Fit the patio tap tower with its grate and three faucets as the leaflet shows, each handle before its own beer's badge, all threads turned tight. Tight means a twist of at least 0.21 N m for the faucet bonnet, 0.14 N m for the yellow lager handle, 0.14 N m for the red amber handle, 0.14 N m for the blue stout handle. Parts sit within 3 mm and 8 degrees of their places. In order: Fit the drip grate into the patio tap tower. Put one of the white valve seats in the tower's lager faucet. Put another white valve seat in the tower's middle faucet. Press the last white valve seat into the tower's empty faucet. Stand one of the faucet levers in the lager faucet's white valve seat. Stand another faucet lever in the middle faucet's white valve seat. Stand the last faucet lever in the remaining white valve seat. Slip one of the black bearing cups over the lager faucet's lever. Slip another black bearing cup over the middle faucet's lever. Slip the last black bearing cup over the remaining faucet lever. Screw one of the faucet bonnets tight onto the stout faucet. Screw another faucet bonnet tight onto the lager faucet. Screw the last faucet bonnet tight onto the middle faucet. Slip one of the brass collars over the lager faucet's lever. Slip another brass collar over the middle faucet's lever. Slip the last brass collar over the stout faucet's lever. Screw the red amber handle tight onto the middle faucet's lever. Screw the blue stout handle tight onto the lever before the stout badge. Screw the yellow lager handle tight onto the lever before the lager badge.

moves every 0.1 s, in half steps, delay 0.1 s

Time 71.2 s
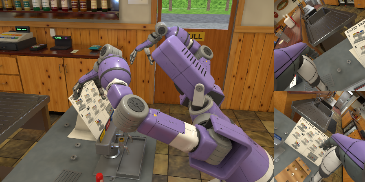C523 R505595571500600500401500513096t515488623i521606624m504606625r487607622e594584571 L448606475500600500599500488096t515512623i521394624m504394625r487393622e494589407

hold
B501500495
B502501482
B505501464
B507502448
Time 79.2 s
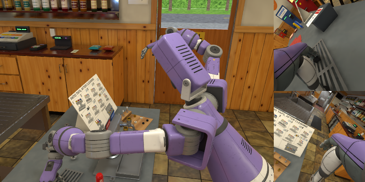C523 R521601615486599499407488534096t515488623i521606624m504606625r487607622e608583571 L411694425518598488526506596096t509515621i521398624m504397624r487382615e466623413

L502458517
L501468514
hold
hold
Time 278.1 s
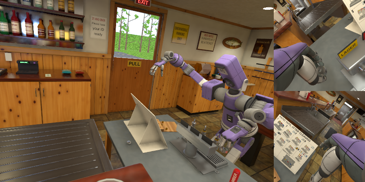C518 R551568583493599488418488445096t515488623i521606624m504606625r487607622e634555629 L626622416501600501594498535024t516475624i524437626m506436625r489457556e723575412

L527460599500426500500e434468512
L525468595501428497500e417462519
L524480589501432497500e412458526
L518496569501448497500e425468526
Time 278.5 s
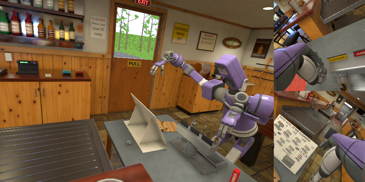C518 R551568583493599488418488445096t515488623i521606624m504606625r487607622e634555629 L632613436500600501564499577024t516475624i524437626m506436625r489457556e712568414

L513512545501466497500e449478520
L508514523501482497500e472492510
Le488498504
Lt501480494
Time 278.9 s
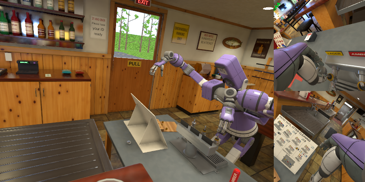C518 R551568583493599488418488445096t515488623i521606624m504606625r487607622e634555629 L634614446499600501541499591024t516475624i524437626m506436625r489457556e701563418

hold
L500504500
L498518501
L498532501
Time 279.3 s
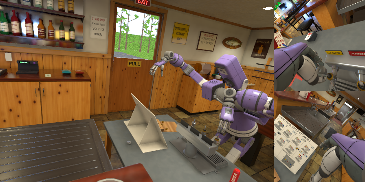C518 R551568583493599488418488445096t515488623i521606624m504606625r487607622e634555629 L635614446500600501540499592024t515475624i524437626m506436625r489457556e701564418

L500534500
L500528500
L500524500
L500526500
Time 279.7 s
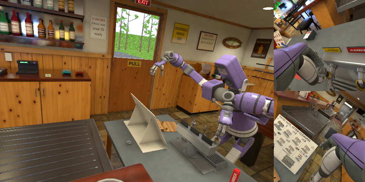C518 R551568583493599488418488445096t515488623i521606624m504606625r487607622e634555629 L634620446500600501540499592024t515475624i524437626m506436625r489457556e699566417

L500528500
L500530500
L500524500e497504499
L500518500
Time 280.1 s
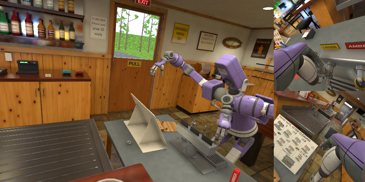C518 R551568583493599488418488445096t515488623i521606624m504606625r487607622e634555629 L634626446500600501540499592024t515475624i524437626m506436625r489457556e698569417

L500508500
hold
L500504500500500500500
hold
L500504500500508500500t503477493i498513496m501510496
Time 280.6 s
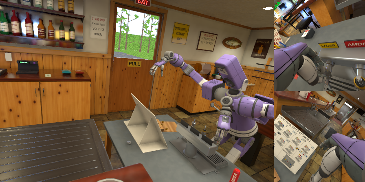C518 R551568583493599488418488445096t515488623i521606624m504606625r487607622e634555629 L634628446500600501540499592024t515475624i524438626m505436625r489457556e698569417

L500504500502548499500t503475492i497514495m501511496
L498506501502592499500t503474491
L499506503500616500500e609532472
L499504503500622500500
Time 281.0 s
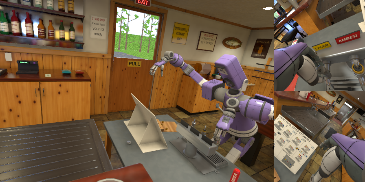C518 R551568583493599488418488445096t515488623i521606624m504606625r487607622e634555629 L634628447501600501573499568024t515475624i523438625m507436625r489457556e707572414

L499504503501616502500t503474492
L499504503503608501500
L501504502503602501500
L501504502501600502500
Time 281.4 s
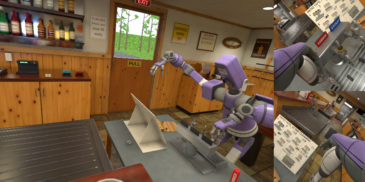C518 R551568583493599488418488445096t515488623i521606624m504606625r487607622e634555629 L634628447502600500600498496024t515476624i523438625m507436625r489457556e723578411

L501504502501600502500
L501504502500604500500e461526495
L501504502502610499500
L501506502502614499500
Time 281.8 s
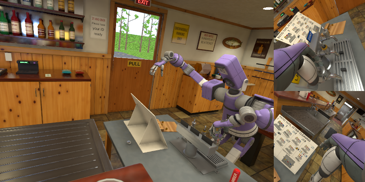C518 R551568583493599488418488445096t515488623i521606624m504606625r487607622e634555629 L634628447501600499579498439024t516476624i523438625m507436625r489457556e722582411

L502504504502622499500
L504504503502626499500e397506518
L503504501502624499500
L503504501500626500500e398492533
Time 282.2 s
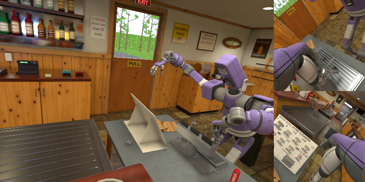C518 R551569583493599489418488445096t515488623i521606624m504606625r487607622e634555629 L635628447500600499499499400024t516476624i523438625m507437625r489457556e705585412

L503504501500624500500
L502504499499622498500e418474541
Re500500500 L500504500499622498500e428446544
L500504500497626499500e445416549
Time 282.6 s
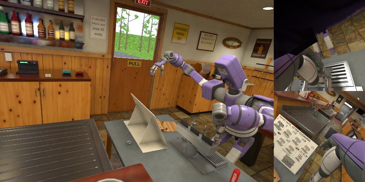C518 R551568583493599489418488445096t515488623i521606624m504606625r487607622e634555629 L635628447499600499423499436024t517476624i523438625m507437625r489457556e686583419

L501504497500620500500e459418547
L501504497499606498500e473446535
L499504498499588498500t499473491i499513496
L499504498499556498500
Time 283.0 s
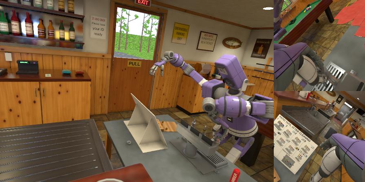C518 R551568583493599488418488445096t515488623i521606624m504606625r487607622e634555629 L635628447499600499400499508024t517476624i523438625m507437625r489457556e678568428

L500504500500524500500
hold
hold
Lt501479494i498510497m499508497
